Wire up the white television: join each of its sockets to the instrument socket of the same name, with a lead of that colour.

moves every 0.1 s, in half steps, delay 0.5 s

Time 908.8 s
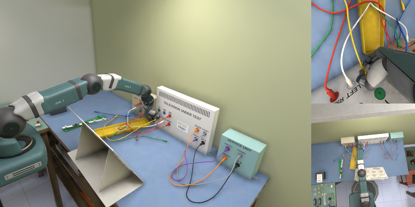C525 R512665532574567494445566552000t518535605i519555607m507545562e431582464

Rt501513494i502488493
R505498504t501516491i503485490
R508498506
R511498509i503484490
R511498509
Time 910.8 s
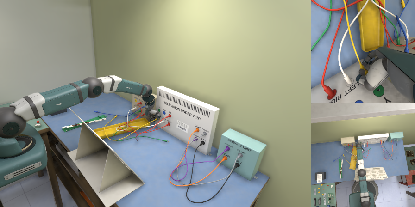C525 R513665534575566495445566552000t519535605i520556608m507545562e432585464

R480484500500498500500m500500506
R481486498500498500500m500500505
R488492499t500501500m500499504
hold
hold
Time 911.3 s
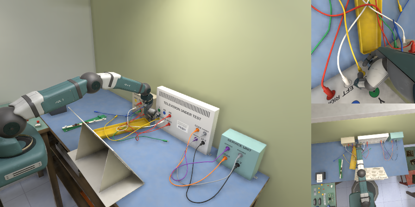C525 R510662533575567496445566551015t518526607i518567608m507544568e430578464

hold
R487480490t500505500i500495500
R472460480
R462448477504506501500i500495500
R456448481509512502500t500502500i500497500
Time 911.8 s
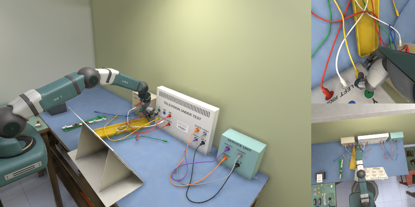C525 R507660533575567496444566551013t517527606i518566608m507544574e429574463

R453454488514520501500
R448462495520526503500t500502500i500499500
R446466498522530505500t500499499i500498499
R446468498523530506500t501502498i501495498m500500498
R447468496523528506500t500500499i500499500m499500500
